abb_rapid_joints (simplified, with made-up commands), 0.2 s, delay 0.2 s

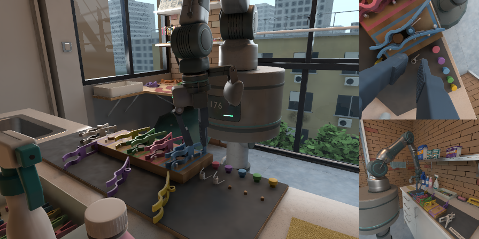R joints -10 42 120 11 21 -43, 463 97 111, -6 6 -100, -68 72 8, 22. Torso joints 411. Base. Camera 967 414 347, -76 -58 -28, -60 80 -3
MoveAbsJ [-10.5,41.6,120.3,10.5,21.1,-42.8], v10, fine, tool0;
g_MoveTo 22.0;
Set_torso [410.7];
Set_base [0.0,0.0,0.0];

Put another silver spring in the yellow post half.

MoveAbsJ [-17.8,48.6,112.2,11.0,23.6,-50.6], v200, fine, tool0;
Set_base [0.0,-0.1,0.0];
